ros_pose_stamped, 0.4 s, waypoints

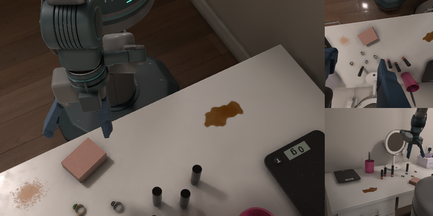R 545 -212 200, 20 -2 -98, 39 92 6, 90. Camera 938 -302 927, -45 25 -86, 48 88 0
pose: {position: {x: 0.5454, y: -0.2116, z: 0.2003}, orientation: {x: 0.202, y: 0.974, z: 0.012, w: 0.099}}
gripper: {position: 0.0900}

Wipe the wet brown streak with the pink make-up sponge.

pose: {position: {x: 0.5325, y: -0.2031, z: 0.1573}, orientation: {x: 0.406, y: 0.892, z: -0.003, w: 0.199}}
